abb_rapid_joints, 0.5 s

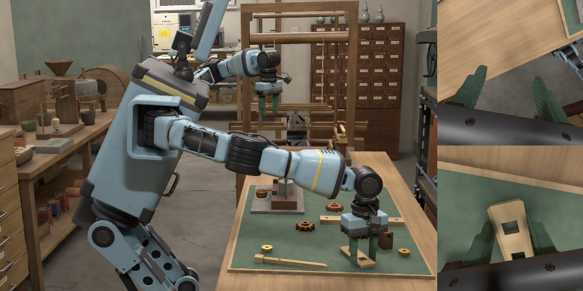R joints 113 49 -102 51 -82 76 -105, 604 -505 26, 0 0 -100, -96 -28 0, 43. L joints 147 67 -100 114 107 -101 1, 428 347 262, 0 0 -100, -72 -69 0, 62. Torso joints 401. Base. Camera 254 -1863 671, -1 97 -24, 100 1 -3
T_ROB_R: MoveAbsJ [112.6,49.0,-102.4,51.3,-82.3,75.7,-104.6], vmax, fine, tool0;
T_ROB_R: g_MoveTo 43.0;
T_ROB_L: MoveAbsJ [146.7,67.3,-100.4,114.2,107.0,-100.8,1.1], vmax, fine, tool0;
T_ROB_L: g_MoveTo 61.8;
Set_torso [400.7];
Set_base [0.0,0.0,0.0];

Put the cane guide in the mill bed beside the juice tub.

T_ROB_R: MoveAbsJ [121.1,58.1,-104.2,79.9,-85.5,72.1,-92.6], vmax, fine, tool0;
T_ROB_R: g_MoveTo 33.2;
T_ROB_L: MoveAbsJ [146.8,67.3,-100.3,114.1,107.1,-100.8,1.0], vmax, fine, tool0;
Set_base [-0.1,0.1,0.0];
